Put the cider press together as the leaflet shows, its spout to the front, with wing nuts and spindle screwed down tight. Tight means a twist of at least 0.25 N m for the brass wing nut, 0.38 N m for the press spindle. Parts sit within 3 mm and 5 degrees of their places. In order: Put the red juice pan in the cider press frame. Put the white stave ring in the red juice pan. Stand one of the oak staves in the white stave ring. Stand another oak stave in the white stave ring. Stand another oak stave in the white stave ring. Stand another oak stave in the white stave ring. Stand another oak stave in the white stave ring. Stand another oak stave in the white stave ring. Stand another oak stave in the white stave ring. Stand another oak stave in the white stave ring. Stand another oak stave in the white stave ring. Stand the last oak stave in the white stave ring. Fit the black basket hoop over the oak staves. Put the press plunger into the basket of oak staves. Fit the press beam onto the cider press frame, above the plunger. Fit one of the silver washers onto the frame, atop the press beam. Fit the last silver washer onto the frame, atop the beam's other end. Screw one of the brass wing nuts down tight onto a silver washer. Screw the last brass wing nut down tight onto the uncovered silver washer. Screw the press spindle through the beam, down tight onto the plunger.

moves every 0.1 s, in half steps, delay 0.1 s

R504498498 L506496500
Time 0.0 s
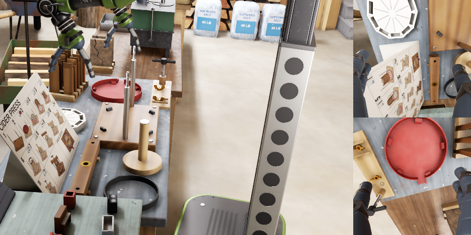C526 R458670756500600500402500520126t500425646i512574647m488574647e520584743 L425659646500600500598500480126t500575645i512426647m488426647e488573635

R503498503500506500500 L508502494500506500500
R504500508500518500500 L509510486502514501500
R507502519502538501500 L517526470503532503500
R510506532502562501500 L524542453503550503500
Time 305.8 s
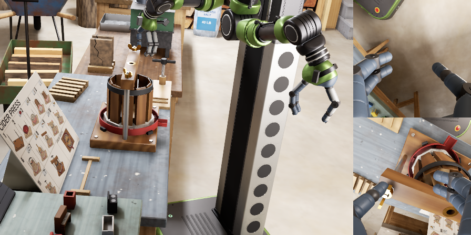C526 R485652695493600503550506413069t500454641i512540641m488540641e559599738 L608636546500600500585500447063t500541645i512461646m488461646e564603633

R462500465t500506499
R450500481t500505499
R448500503t500504499
R452500522t500502500
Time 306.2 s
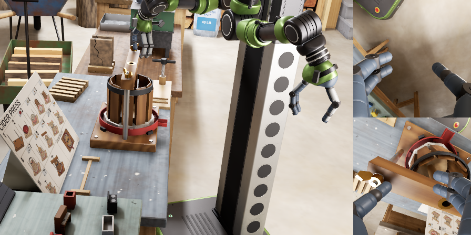C526 R479652690493600503549506413062t500461640i512540641m488540641e555601733 L609636546500600500585500447063t500541645i512461646m488461646e564603633

R468500541
R486500551t500497501
R509502552t500496501
R529502546t500495501
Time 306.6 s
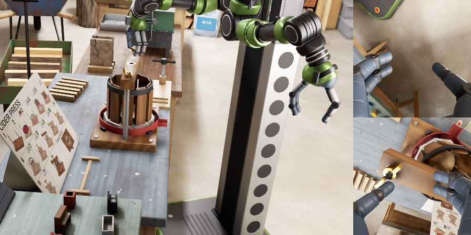C526 R475652697493600503550506413060t500463640i512540641m488540641e558601729 L608636546500600500585500447063t500541645i512461646m488461646e564603633

R544502529t500495501
R552500513t500495501
R550500490t500497500
R544500472
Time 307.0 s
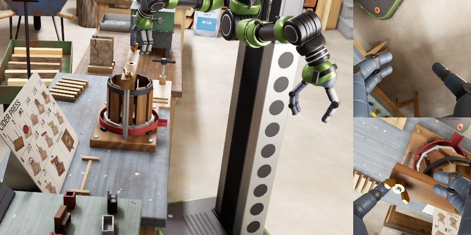C526 R481652700493600503550506414066t500457641i512540641m488540641e563599733 L608636546500600500585500447063t500541645i512461646m488461646e564603633

R529500462
R514500459t500503500
R501500462t500505500
R495498469t500508499
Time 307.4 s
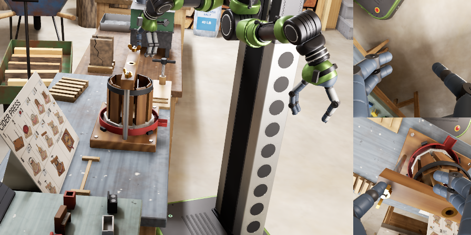C526 R485652695493600503549506413071t500451641i512540641m488540641e559599738 L608636547500600500585500447063t500541645i512461646m488461646e564603633

R491498474t500510499
R490498478t500513499
R490498481t500515499
Rt500517499
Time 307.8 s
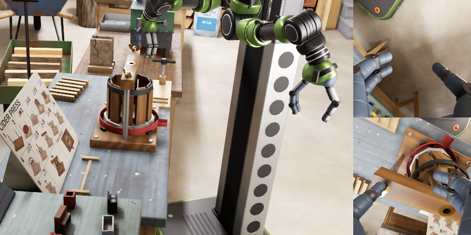C526 R485653693493600503548506413073t500450640i512540641m488540641e557600736 L609636547500600499585500447063t500541645i512461646m488461646e564603634

Rt500518498
Rt500520498
Rt500521498
Rt500522498
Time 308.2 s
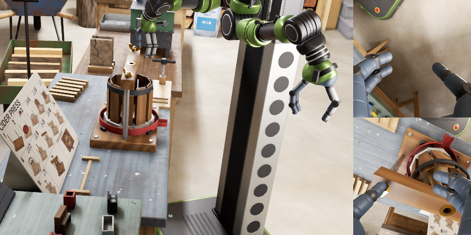C526 R485653693493600503548506412071t500452640i512540641m488540641e557600736 L609636547500600499585500447063t500541645i512461646m488461646e564603634

Rt500522497
Rt500523497
Rt500524496
R493498481t500524496
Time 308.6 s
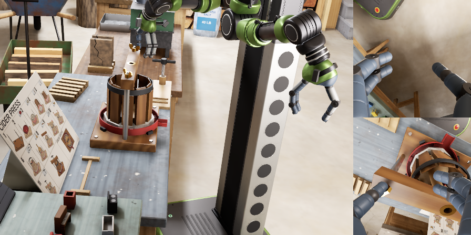C526 R484653694493600503548506412069t500454640i512540641m488540641e557600736 L609636547500600499585500447063t500541645i512461646m488461646e564603633

R490498478t500525496
Rt500525496
Rt500526495
R491498477
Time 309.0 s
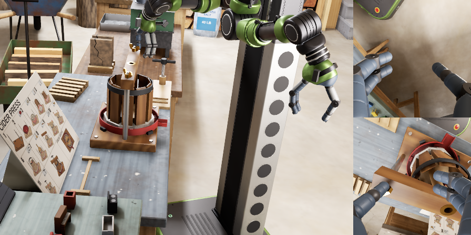C526 R484653694493600504547506412067t500456640i512540641m488540641e557600736 L609636547500600499585500447063t500541645i512461646m488461646e564603633

Rt500526495
Rt500526495
hold
Rt500526494
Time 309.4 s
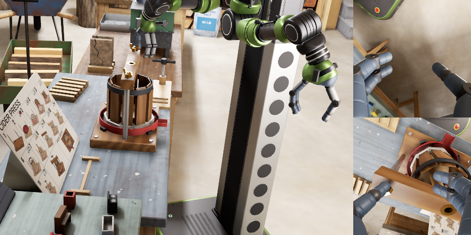C526 R484653693493600504547506412065t500457640i512540641m488540641e557600736 L609636547500600499585500447063t500541645i512461646m488461646e564603633

Rt500519492i500497495m500497495
Rt500515488i500488489m500488489
Rt500511490i500488490m500488491
Rt500507498i500498500m500498500
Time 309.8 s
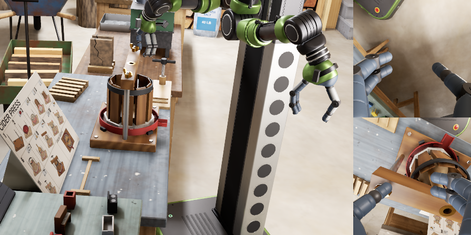C526 R484653693494600503548506412054t500461635i512532634m488532634e557600736 L609636547500600499585500447063t500541645i512461646m488461646e564603633

Rt500517494i500496499m500495499
Rt500528485i500488493m500488493
Rt500531482i500485490m500485490
Rt500525486i500489494m500489494
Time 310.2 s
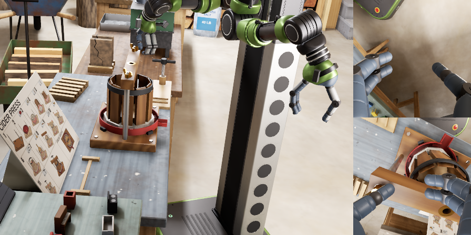C526 R483652691493600502548505413020t500482624i512520627m488520627e556601735 L609636547500600500585500447063t500541645i512461646m488461646e564603633

Rt500490506i500507504m500507504
Rt500484510i500510505
Rm500510504
hold
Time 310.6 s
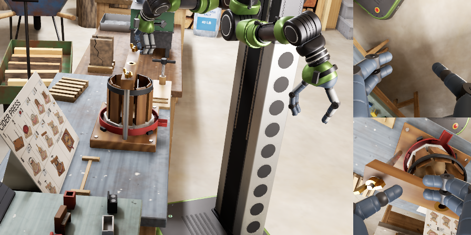C526 R483652690493600503550506413034t500474629i512525630m488525631e556601735 L608636546500600500585500447063t500541645i512461646m488461646e564603633

hold
hold
hold
hold
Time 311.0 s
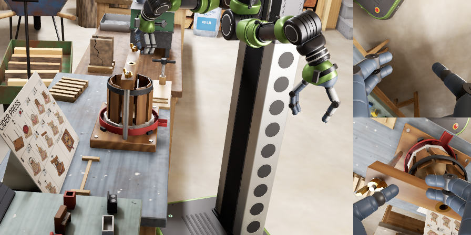C526 R483652691493600503550506413037t500472629i512526630m488527631e556601735 L608636546500600500585500447063t500541645i512461646m488461646e564603633

hold
R506498508
R512498513
R516498519
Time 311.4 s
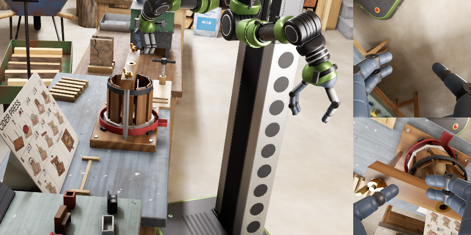C526 R484652691493600503550506413037t500472629i512526630m488527631e557600736 L608636546500600500585500447063t500541645i512461646m488461646e564603633

R513496519
R509490518
R506484515
R502472513
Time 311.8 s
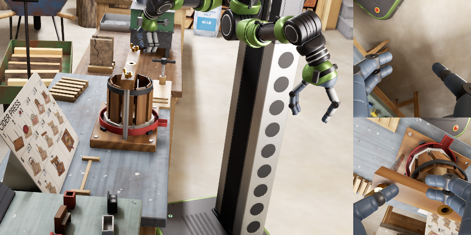C526 R485651694493600503550506414037t500472629i512526630m488527631e559599738 L608636546500600500585500447063t500541645i512461646m488461646e564603633

R499462510
R489454525501508496500
R476452550504518493500
R457468584506532487500
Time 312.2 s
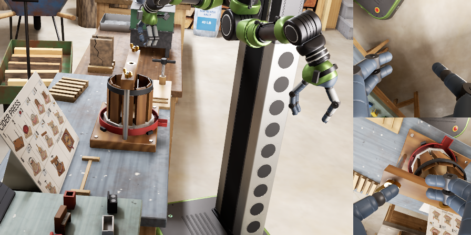C526 R484644698495600503547505412037t500472629i512527630m488527631e561599735 L608636546500600500585500447063t500541645i512461646m488461646e564603633

R444492613508542481500
R439518631508548475500
R440536643505548473500
R452550653499544476500
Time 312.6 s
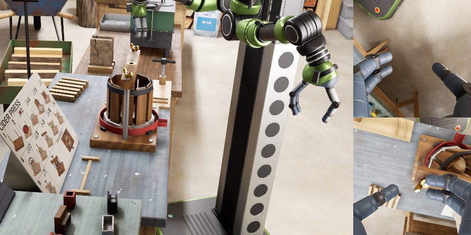C526 R475645717509599506524503403037t500472629i512527630m488527631e556603718 L609636546500600500585500447063t500541645i512461646m488461646e564603633

R467556663494538479500
R491562668490530487500
R513564671488524495500
R538566666486516501500
